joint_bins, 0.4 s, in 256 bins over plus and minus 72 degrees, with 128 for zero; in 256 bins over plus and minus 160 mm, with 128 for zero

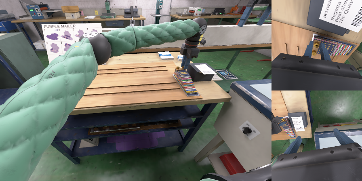R joints 0 113 14 92 114 -102 7, 599 -719 308, 0 0 -100, 0 -100 0, 110. L joints 99 -19 -87 64 98 -93 -12, 660 -468 80, 0 0 -100, -100 10 0, 25. Torso joints 472. Camera 142 -29 400, 74 -18 -65, -24 -97 -1

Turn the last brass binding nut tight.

128 128 128 128 128 128 128 255 130 128 125 128 131 130 213 58 128
